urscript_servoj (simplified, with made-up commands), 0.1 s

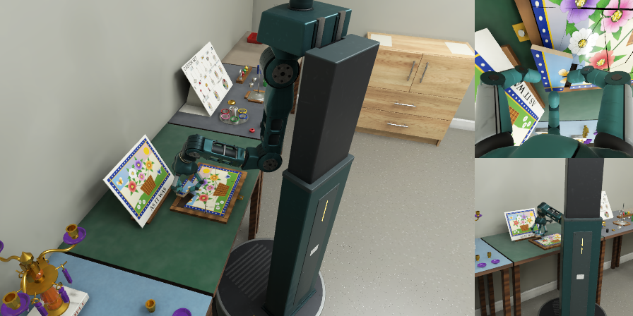R joints -52 -5 116 -27 -85 -117, 303 238 46, -4 20 -98, -98 19 8, 37, tips 0 -31 139, 27 16 138, -15 9 131. Torso joints 675. Base. Camera -512 751 952, 56 -55 -62, -69 -72 2
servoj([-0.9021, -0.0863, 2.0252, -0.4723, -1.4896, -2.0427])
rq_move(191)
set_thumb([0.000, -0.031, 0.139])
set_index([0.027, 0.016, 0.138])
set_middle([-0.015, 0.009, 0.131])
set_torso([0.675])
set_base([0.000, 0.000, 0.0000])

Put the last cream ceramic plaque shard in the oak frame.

servoj([-1.0039, -0.0834, 2.0023, -0.4881, -1.4905, -1.9934])
rq_move(216)
set_thumb([0.000, -0.022, 0.135])
set_index([0.017, 0.009, 0.132])
set_middle([-0.016, 0.009, 0.131])
